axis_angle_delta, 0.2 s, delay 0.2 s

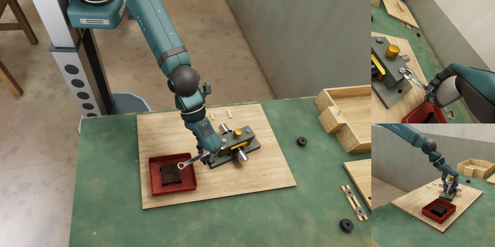R 457 -661 115, -3 -6 -100, 57 -82 3, 8, tips 14 33 124, 22 56 126, 3 55 125. Base. Camera 350 -973 725, 7 57 -82, 100 -4 7

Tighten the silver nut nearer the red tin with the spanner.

position: 0.6 0.3 0.0; rotation: -0.29 0.35 0.89 1.0; gripper: 0.0; thumb: 0.3 2.2 -0.8; index: -0.2 -1.4 -0.6; middle: 0.1 -0.9 -0.5
base: 0.0 0.0 0.0
